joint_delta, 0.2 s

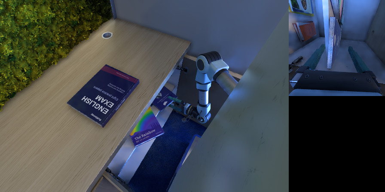R joints 37 84 5 126 149 103 -108, 628 -279 38, 98 -7 -17, 17 -4 98, 80. Torso joints 422. Camera 415 301 1028, 33 -45 -83, -84 -53 -5

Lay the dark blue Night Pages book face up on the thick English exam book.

R531506524475468487478500 T495
